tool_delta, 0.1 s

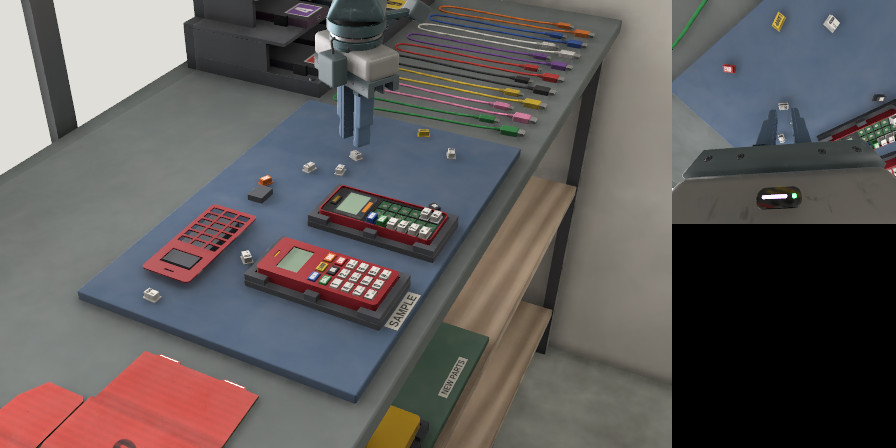R 25 504 938, 0 100 -1, 58 -1 -81, 19. Camera 556, 0 57 82, 100 0 0

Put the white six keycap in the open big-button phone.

R500500505501500499500
